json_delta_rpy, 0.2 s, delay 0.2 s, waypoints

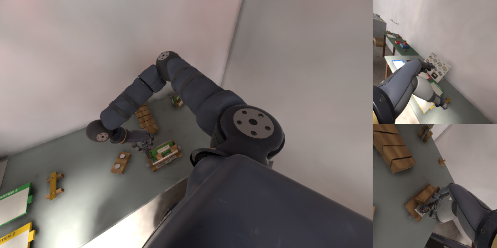R 403 -190 962, -23 10 -97, -16 -99 -7, 17, tips 15 30 124, 24 62 125, 7 62 125, -10 43 56, -22 42 51. L 361 401 1288, 66 -62 -43, -73 -66 -17, 96, tips 15 12 123, 21 -106 124, 4 -106 125, -13 -107 122, -28 -104 102. Base. Head -57 52. Camera 92 -62 1489, 34 -52 -78, -84 -54 0

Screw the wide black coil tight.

{"right": {"position": {"x": 0.0, "y": -0.6, "z": -0.8}, "rotation": {"roll": -3.8, "pitch": 1.4, "yaw": -15.3}, "grip": 0.02, "thumb": {"thumb_x": 0.9, "thumb_y": 10.3, "thumb_z": -2.9}, "index": {"index_x": -1.3, "index_y": -5.5, "index_z": -1.8}, "middle": {"middle_x": -0.4, "middle_y": -5.6, "middle_z": -2.6}, "ring": {"ring_x": -0.1, "ring_y": 0.3, "ring_z": -0.1}, "little": {"little_x": 0.7, "little_y": -0.9, "little_z": 0.5}}, "left": {"position": {"x": -0.6, "y": -1.3, "z": 0.4}}, "base": {"forward": 0.1, "left": 0.0, "turn_left": 0.0}, "head": {"pan": 0.1, "tilt": -0.1}}
